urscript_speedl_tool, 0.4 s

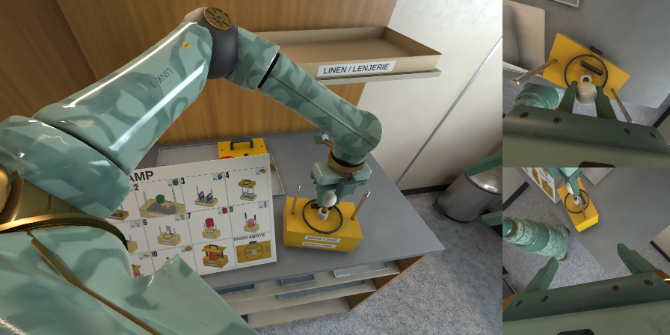R 427 328 253, -47 87 18, 36 0 93, 110. L 192 455 328, 0 100 0, 99 0 16, 32. Base. Head 39 46. Camera 617, 0 72 69, 100 0 0

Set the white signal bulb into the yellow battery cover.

speedl(in_tool([0.000, 0.000, 0.000, 0.00, 0.00, 0.00]), a=5) # right
rq_move(0) # right
speedl(in_tool([-0.001, -0.001, 0.017, -0.06, -0.01, 0.00]), a=5) # left
rq_move(189) # left
set_base([0.000, 0.000, 0.000])
set_head([0.00, 0.00])
